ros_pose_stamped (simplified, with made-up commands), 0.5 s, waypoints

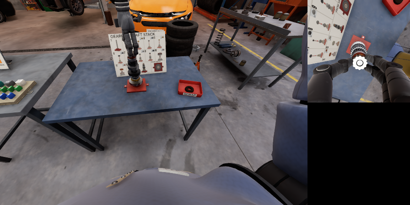R 735 87 255, -2 -1 -100, -91 -42 3, 30, tips 0 -26 175, 15 26 177, -15 26 177. Base. Camera 132 -7 524, 63 -4 -77, -6 -100 0
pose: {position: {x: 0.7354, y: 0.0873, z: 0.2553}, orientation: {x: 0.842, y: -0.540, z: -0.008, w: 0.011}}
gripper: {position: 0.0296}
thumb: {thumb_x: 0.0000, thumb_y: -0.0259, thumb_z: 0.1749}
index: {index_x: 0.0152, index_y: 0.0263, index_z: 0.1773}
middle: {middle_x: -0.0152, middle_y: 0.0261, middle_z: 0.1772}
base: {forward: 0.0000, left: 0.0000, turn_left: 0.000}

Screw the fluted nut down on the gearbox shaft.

pose: {position: {x: 0.7351, y: 0.0839, z: 0.2556}, orientation: {x: 0.462, y: -0.887, z: -0.014, w: 0.008}}
gripper: {position: 0.0151}
thumb: {thumb_x: 0.0000, thumb_y: -0.0048, thumb_z: 0.1667}
index: {index_x: 0.0152, index_y: 0.0082, index_z: 0.1714}
middle: {middle_x: -0.0152, middle_y: 0.0079, middle_z: 0.1712}
base: {forward: -0.0001, left: 0.0000, turn_left: 0.000}
